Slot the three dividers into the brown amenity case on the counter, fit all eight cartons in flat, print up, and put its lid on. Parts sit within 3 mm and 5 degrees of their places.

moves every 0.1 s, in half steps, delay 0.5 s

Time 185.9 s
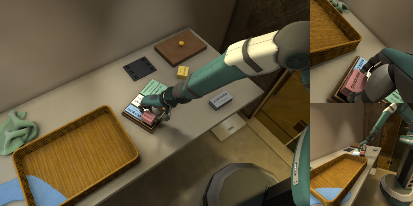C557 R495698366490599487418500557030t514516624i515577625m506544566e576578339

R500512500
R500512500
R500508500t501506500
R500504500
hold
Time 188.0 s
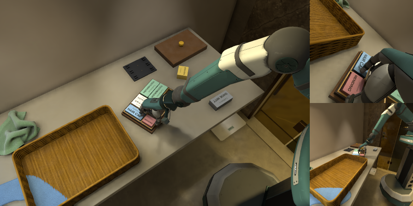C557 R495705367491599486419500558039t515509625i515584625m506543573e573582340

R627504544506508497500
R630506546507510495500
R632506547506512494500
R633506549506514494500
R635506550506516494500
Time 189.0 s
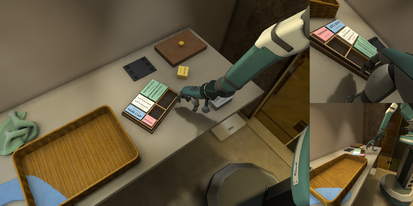C557 R539702382494600495427499568042t515508625i515586625m506543574e590568348

R573508529503512495500
R548510520502510497500
R528508511
hold
hold
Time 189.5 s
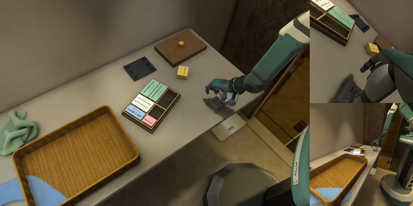C557 R570703393499600500439499579042t515508625i515586625m506543574e603565357

hold
R498506499
R497514496499502502500
R499520497
R501522498
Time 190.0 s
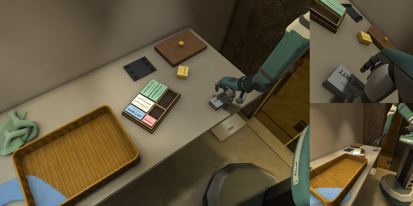C557 R579704397501600501443499582042t515508625i515586625m506543574e607565361

R500520500
R500516500
R500510500
R500504500
hold
hold
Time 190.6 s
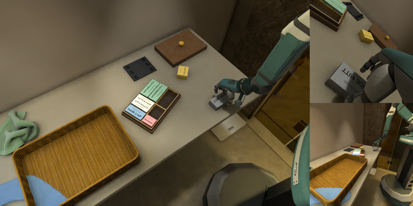C557 R579708396500600501444499583042t515508625i515586625m506543574e606568363

Rt500510500i500489500
hold
Rt500510500i500495500
Rt500498500i500499500
Rt500501499i500496499m500500499
Ri501493499m500500497
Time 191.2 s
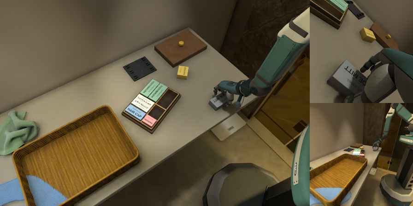C557 R579710396500600501444499583042t515508625i515585625m506543574e604570365

R491490500500498500500t500504499
R477468501500494500500t500506500i500495500m500500497
R444456501500488500500m500500497
R402462500500478500500m500500497
R367472501500474500500m500500497
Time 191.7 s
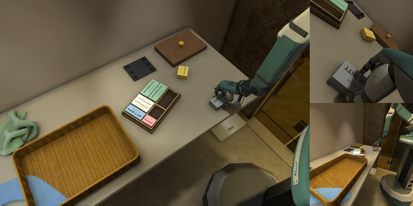C557 R579710396500600501444499583032t515513625i515577625m506544574e604570365

R353476500500474500500
R351476499500476500500
R351478497500476500500
R360482497500480500500
R377486498500484500500
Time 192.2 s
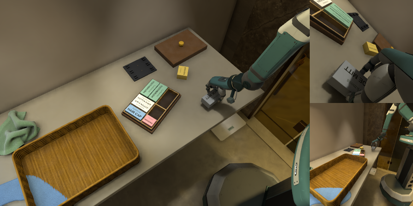C557 R564703397500600501435499576031t515514625i515576625m506544569e603566358

R405492497501488503500
R437506497501492503500
R465512497
hold
R497502498
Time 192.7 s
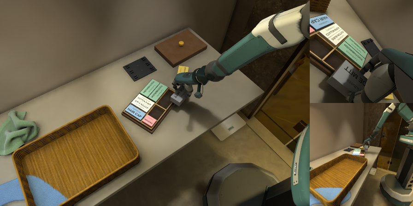C557 R528697397501600501421500561031t515514625i515576625m506544567e591570352

hold
hold
R497512501
R497524501
R497522501
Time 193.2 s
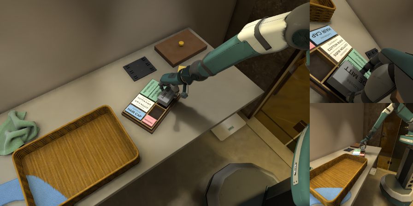C557 R516698396500600501418500557031t515514625i515576625m506544567e585575352

R500510500
R502506501
R502508501
R500514500
R500516500
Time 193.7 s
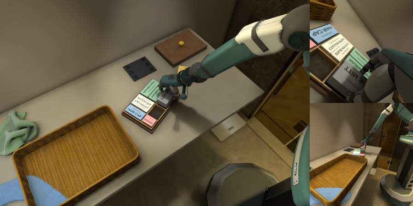C557 R516701396500600501418500557031t515514625i515576625m506544567e584577352

R500512500
hold
hold
hold
Rt500502500i501497500
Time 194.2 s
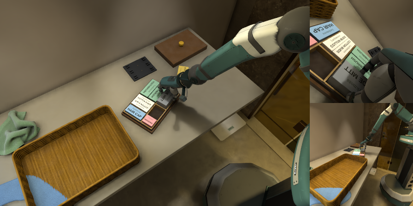C557 R516704396500600501418500557031t515514625i515576625m506544567e583579353

Rt500499500i500499500
Rt500498500i500502500
Rt500496500i500505500
Rt500495500i500508500m500500502
Rt500496500i500506500m500500504
Rt500499500m500500505
Rm500500505
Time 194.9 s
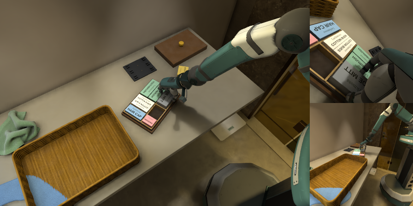C557 R516705397500600501418499557031t515514625i515577626m506544567e582580353

hold
hold
R506482510504496497500t500498500i500502500
R512466523511492497500
R527472550521484496500
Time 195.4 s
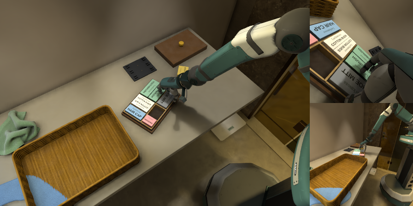C557 R516705397500600501418499557040t515509625i515584626m506543571e582580353

R540492575530478492500
R547506593535476487500
R549508596538474485500
R550510595539474483500
R550510590539476483500
